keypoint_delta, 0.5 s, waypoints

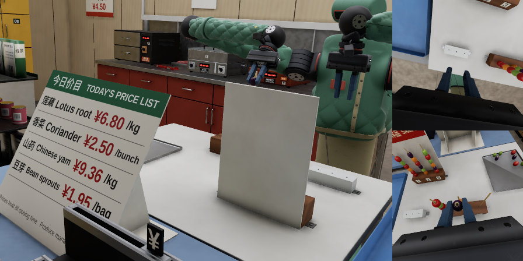R 215 190 1336, -39 71 -59, -83 0 55, 22. L 447 187 1101, 0 100 0, -78 0 63, 28. Base. Camera 476, 1 28 96, 100 -5 0

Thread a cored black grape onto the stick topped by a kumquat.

R480507472497499502505499497 L500500499 B500500500
